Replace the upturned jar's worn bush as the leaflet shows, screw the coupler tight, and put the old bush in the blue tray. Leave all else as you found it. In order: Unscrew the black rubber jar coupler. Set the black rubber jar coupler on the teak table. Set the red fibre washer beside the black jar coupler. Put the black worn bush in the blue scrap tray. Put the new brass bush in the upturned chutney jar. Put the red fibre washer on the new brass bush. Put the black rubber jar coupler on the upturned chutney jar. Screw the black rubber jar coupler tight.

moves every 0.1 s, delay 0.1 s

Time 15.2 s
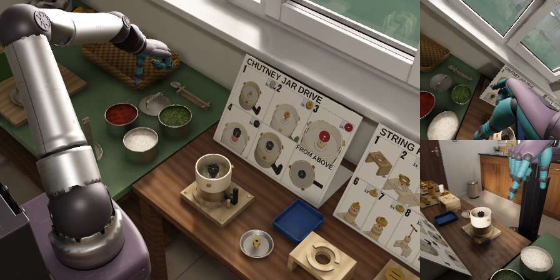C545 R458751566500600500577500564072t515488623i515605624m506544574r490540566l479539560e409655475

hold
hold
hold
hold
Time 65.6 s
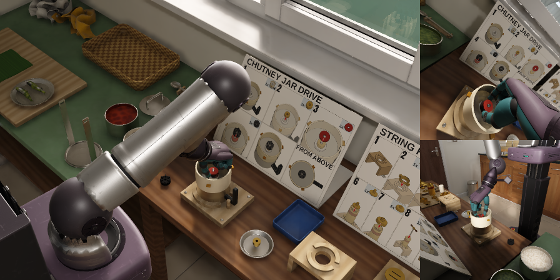C545 R499801519500600500572500569014t515527625i515568625m507543574r490540566l479539560e504674457

Rt501507498i501494498m500500498r500501498l500500498
Rt501509498i501492498m500500497r500500497
Rm500500497r500500497l501500497
R499495499m500500497r500500497
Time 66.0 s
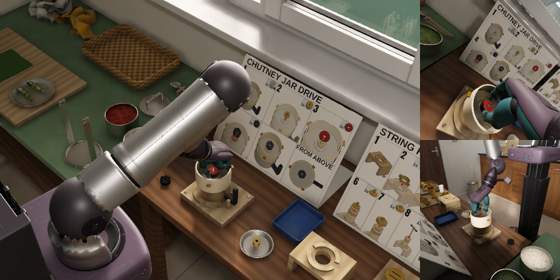C545 R499801519500600500572500569012t515528624i515566625m507544571r490540564l479539558e504674457

R500488499t501508498m500500497r500500497l501501497
R499479499m500500497r500500497
R500470499
R493465502500499500500m500500497r500500497l500500498
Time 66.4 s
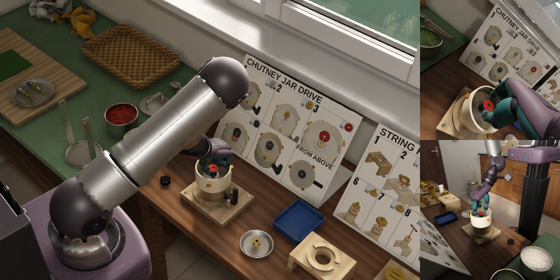C545 R499798519500600500572500569012t515529624i515567625m507544568r490540560l479540555e503672456

R480464507500497500500e481469498
R461471514500495500500m500500497r500501497l500500498e478477508
R445481520500493500500e477489519
R434493525500492500500e476501530
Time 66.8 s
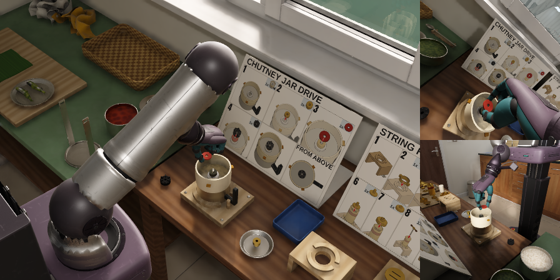C545 R492787521500600500570500571012t515529624i515567625m507544565r491540557l479540552e497662455

R429502527500491500500m500501499r499501499l500501499e476510536
R433516525500490500500e480523540
R443534521500490500500e486538542
R459552514500491500500m500501499r500502499l500501499e494552540
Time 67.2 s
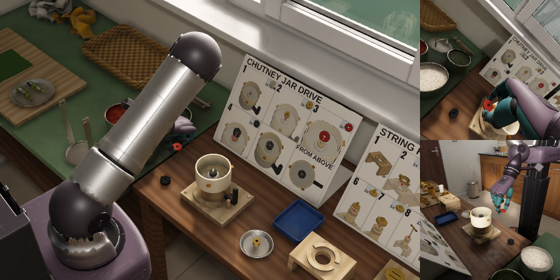C545 R471789530500600500563500578012t515529624i515567625m507545563r490541556l478541551e490664465

R476566508500492501500e501562534
R489566502500494500500e505561525
R496557499500495500500
R499540498501496500500
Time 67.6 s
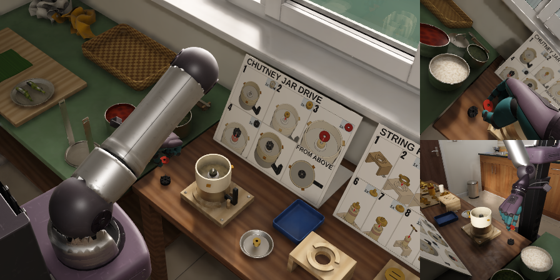C545 R463808533500600499556501583012t515529624i515567625m507545563r490543556l478542551e489681477

R499522498
hold
hold
R500500499
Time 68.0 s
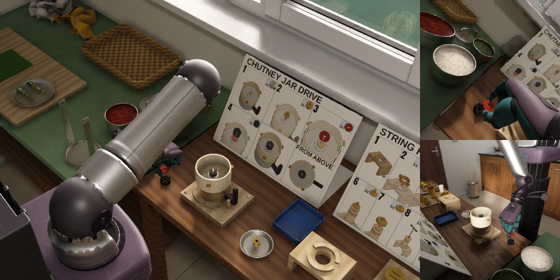C545 R462816533500600500554500584012t515529624i515567625m507545562r490543556l478542551e490691479

hold
hold
hold
R500506498
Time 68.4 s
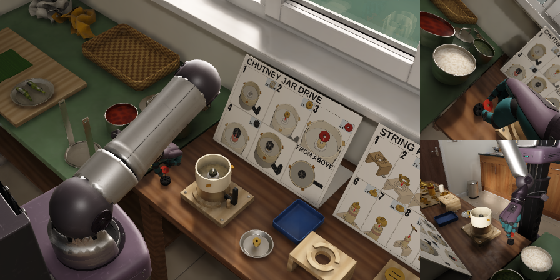C545 R462816533500600500554500584012t515529624i515567625m507545562r490543556l478542551e490691479

R499512498500499500500
R499517498
R499518498
R499517499
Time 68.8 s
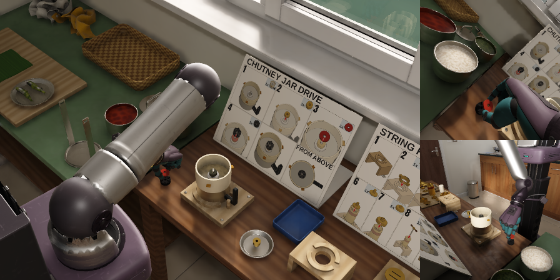C545 R462820533500600500553500585012t515529624i515567625m507545562r490543556l478542551e490694480

R499516499
R500511499
hold
hold
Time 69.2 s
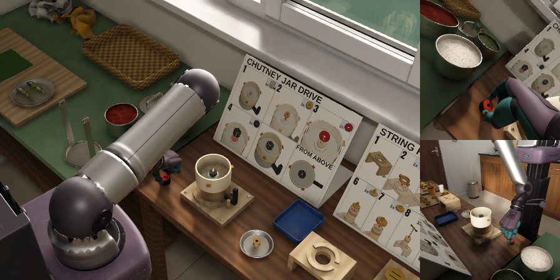C545 R462825533500600500553500585012t515529624i515567625m507545562r490543556l478542551e489698481

hold
hold
hold
hold
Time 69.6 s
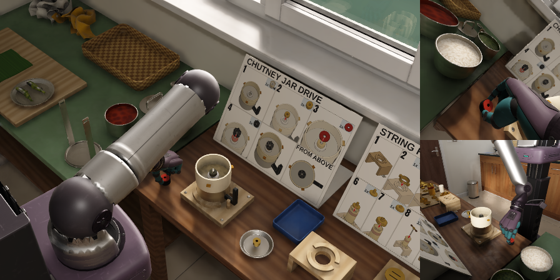C545 R462825533500600500553500585012t515529624i515567625m507545562r490543556l478542551e490699481

R501499499
hold
hold
Rt500504499i501496499
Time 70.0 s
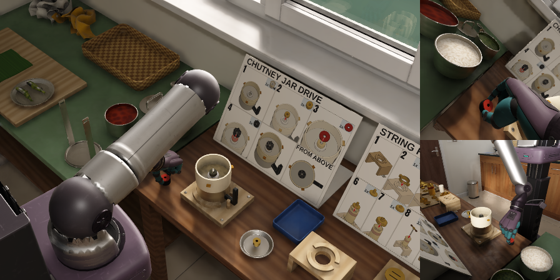C545 R462825533500600500553500585012t515529624i515567625m507545562r490543556l478542551e490699481

Rt501500500i500499500
Rt500498500i500502500
Rt500497500i500504500
Ri500503500
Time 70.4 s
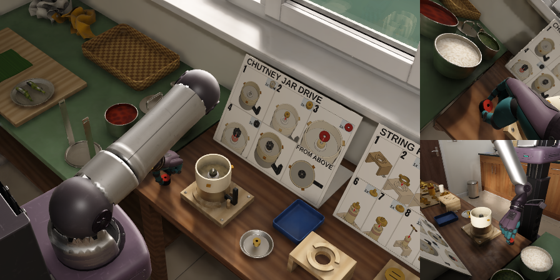C545 R462825533500600500553500585015t515527624i515568625m507545562r490543556l478542551e490699481

Rt500497500i500501500m500500501r500499501l500500501
Rm500499505r500498504l500499504
Rm500498507l501497504
R500495498t500499500m500498508r500499507l500499504
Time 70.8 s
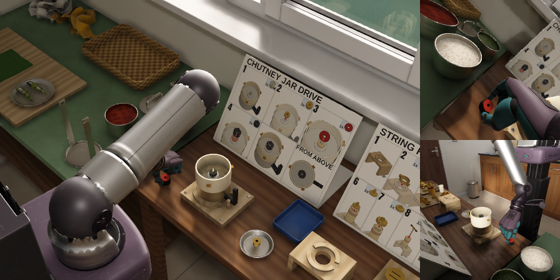C545 R462825533500600500553500585019t515524624i515570625m507545566r490541558l478541553e490699481

R500489498i500501500m499500506r500499505l500500502
R500479499m499500504r500500504l500500502
R500469499500501500500r500500502e501474494
R499456499500502500500r500500502l500500502e499463491
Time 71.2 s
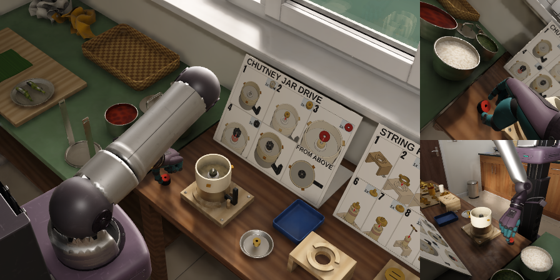C545 R463821533500600500553500585019t515523624i515571625m506543573r490541564l478540556e490696481

R500443499500504500500m500500501e497450487
R502433498500505500500l501500502e494440482
R507427496500506500500e493435475
R519433491500508500500
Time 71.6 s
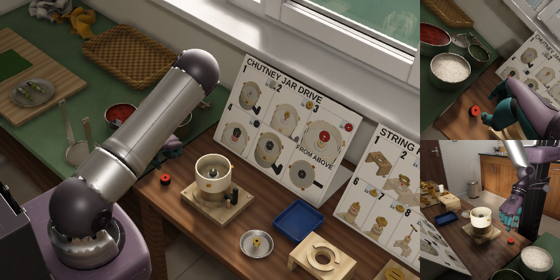C545 R463804533500600500556500583019t515523624i515571625m506543574r490540566l478540558e489682477

R536445484500509500500l500499501
R552462478499509500500
R563479474499509500500
R567491472500509500500e522486463
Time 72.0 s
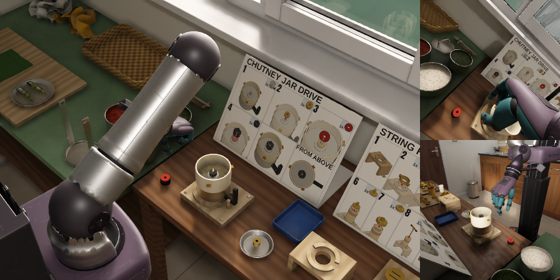C545 R474787528500600500564500577019t515523624i515571625m506543574r490540566l479539560e489665466

R568498471500509500500e524494465
R559505475500508500500
R544515481500506500500
R526522488
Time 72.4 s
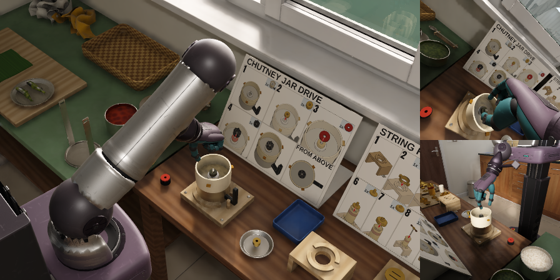C545 R494787520500600500571500571019t515523624i515571625m506543574r490540566l478539560e496661455

R513525494
R505524497
R502523498
R500523498
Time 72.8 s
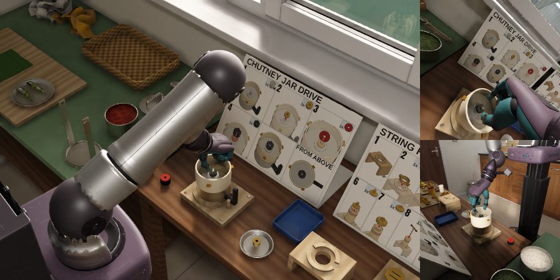C545 R499795518500600500572500569019t515523624i515571625m506543574r490540566l478539560e501667455

R499522498
R499518499
hold
hold
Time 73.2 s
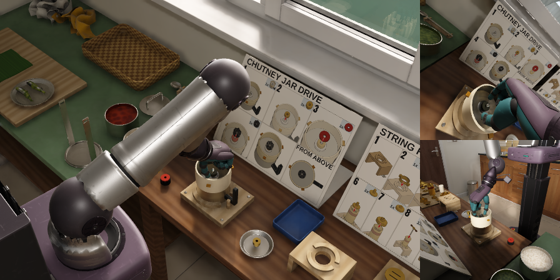C545 R499801518500600500572500569019t515523624i515571625m506543574r490540566l478539560e503673457

hold
hold
hold
hold
